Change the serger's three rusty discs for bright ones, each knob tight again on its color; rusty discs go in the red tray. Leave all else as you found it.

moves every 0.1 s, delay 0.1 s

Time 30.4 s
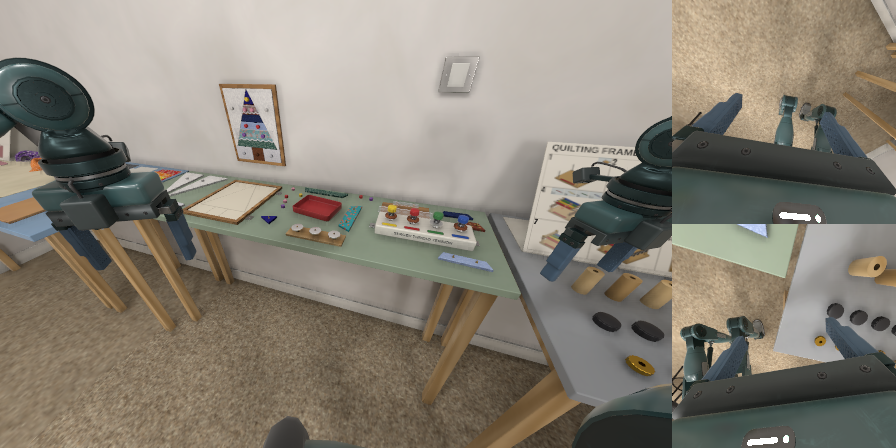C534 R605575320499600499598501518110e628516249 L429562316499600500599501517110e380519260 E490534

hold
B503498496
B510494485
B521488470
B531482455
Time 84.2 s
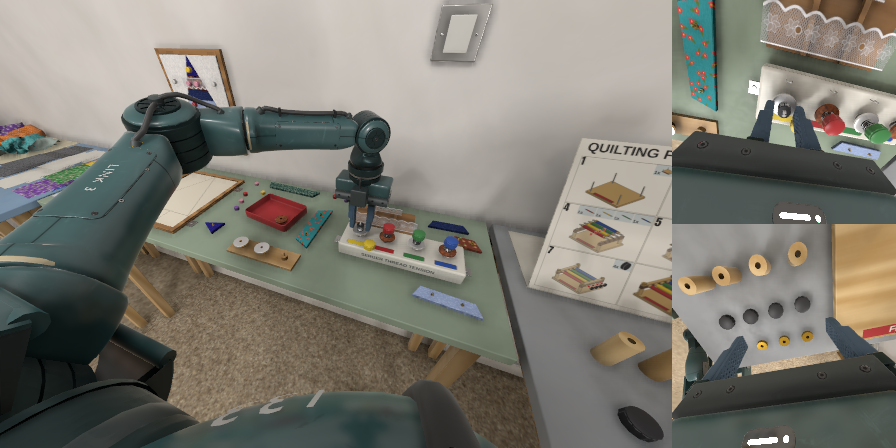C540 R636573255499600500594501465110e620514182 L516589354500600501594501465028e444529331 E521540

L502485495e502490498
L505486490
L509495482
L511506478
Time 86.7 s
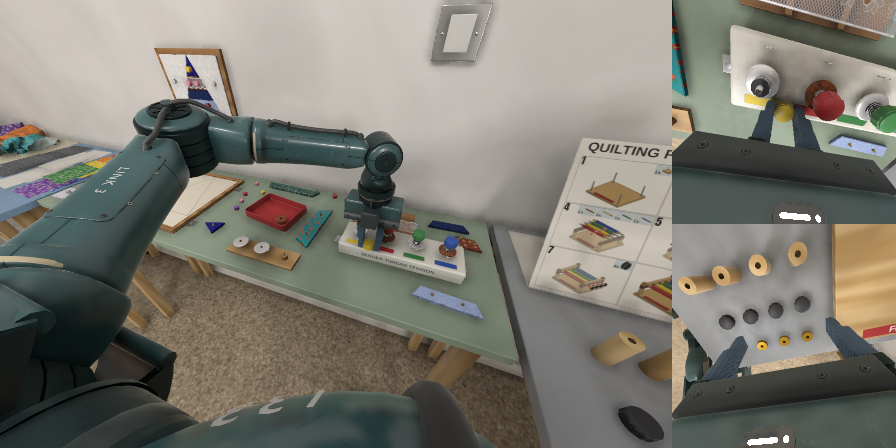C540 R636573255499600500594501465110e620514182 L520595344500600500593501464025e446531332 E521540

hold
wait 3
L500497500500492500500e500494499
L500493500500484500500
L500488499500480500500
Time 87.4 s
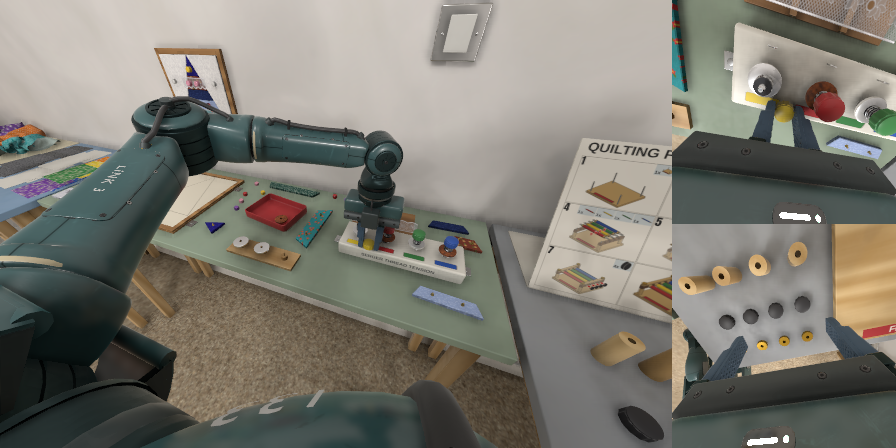C540 R636573255499600500594501465110e620514182 L520595344499600500596501472025e446530332 E521540

L500485500500480500500
L499481504500480500500
L497479508500480500500
L493482516500481500500
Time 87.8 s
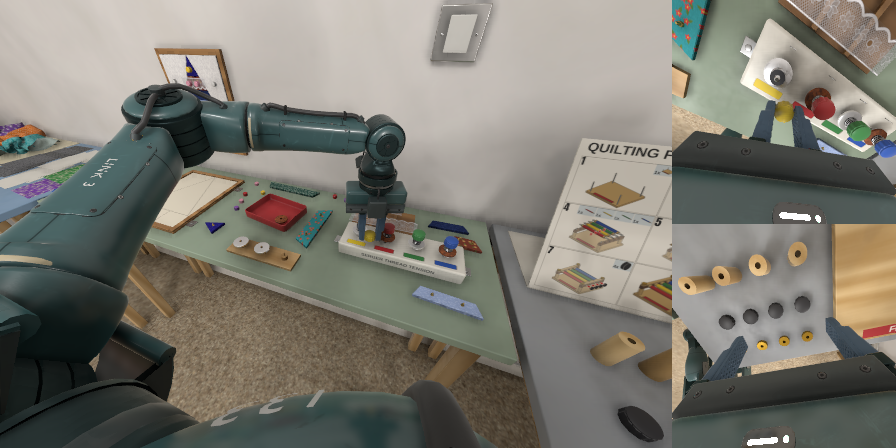C540 R636573255499600500594501465110e620514182 L520587345500600500600500502025e446527331 E521540

L491487522500481500500
L492493522500480500500e497494498
L493499517500480500500
L496502509500481500500
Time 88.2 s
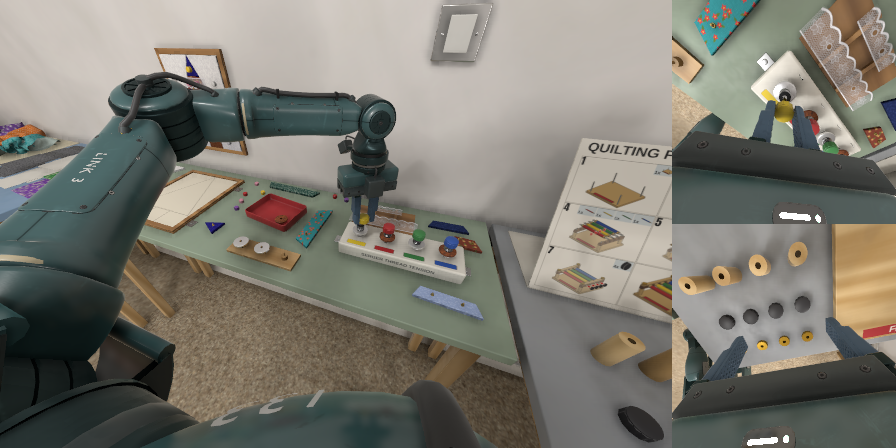C540 R636573255499600500594501465110e620514182 L516583353500600500595500531025e445524330 E521540

L499504503500482500500
L500503501501489500500
L500502500
L500500500500500500500
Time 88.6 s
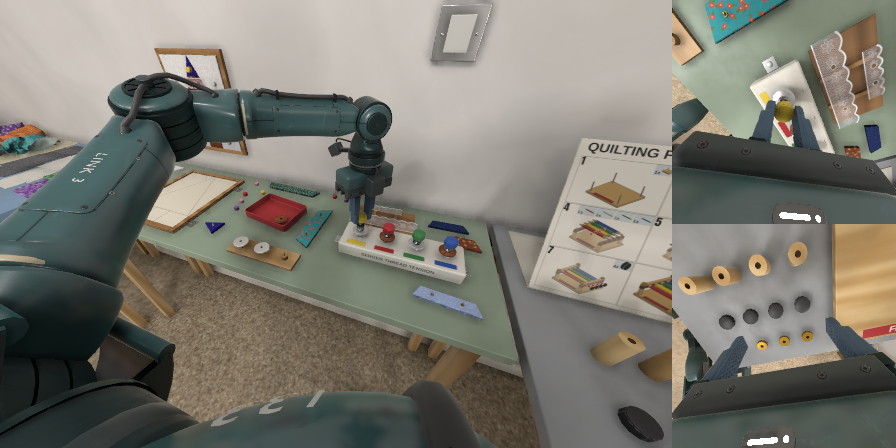C540 R636573255499600500594501465110e620514182 L516584355500600501587500550025e444524330 E521540

L500500500
hold
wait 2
L500502500
L500503500
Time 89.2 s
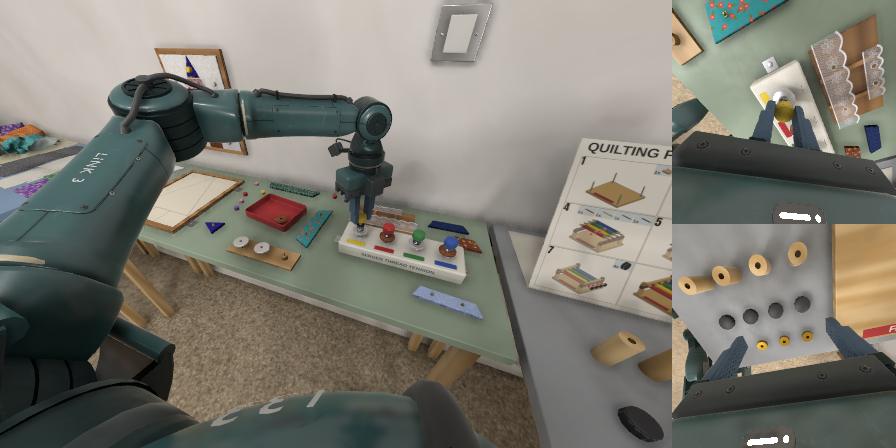C540 R636573255499600500594501465110e620514182 L516584355500600501587500550025e444524330 E521540

L500504500
L500504500
L500504500
L500504500
